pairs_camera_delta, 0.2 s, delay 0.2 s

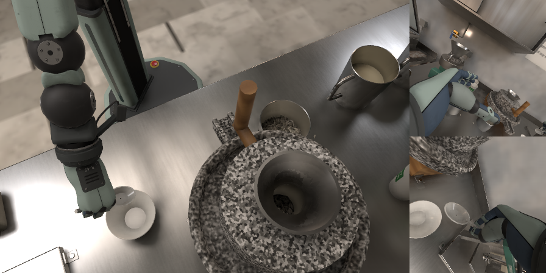R -189 122 545, -34 55 76, 52 79 -33, 0, tips 14 37 103, 15 45 106, 5 38 53, -8 28 53. L 284 -520 628, -48 84 -26, -88 -43 21, 81, tips 13 10 103, 18 -89 104, 3 -89 105, -11 -90 102. Camera 768, -1 -42 -91

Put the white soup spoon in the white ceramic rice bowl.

R: position x=-15 y=+33 z=+80 rotation rx=-0.1 ry=+0.3 rz=-0.5 grip=+1 thumb thumb_x=+1 thumb_y=+9 thumb_z=-4 index index_x=+1 index_y=-6 index_z=-2 middle middle_x=+0 middle_y=+0 middle_z=+0 ring ring_x=+0 ring_y=+0 ring_z=+0 | L: position x=-1 y=+0 z=+0 rotation rx=-0.1 ry=+0.1 rz=+0.0
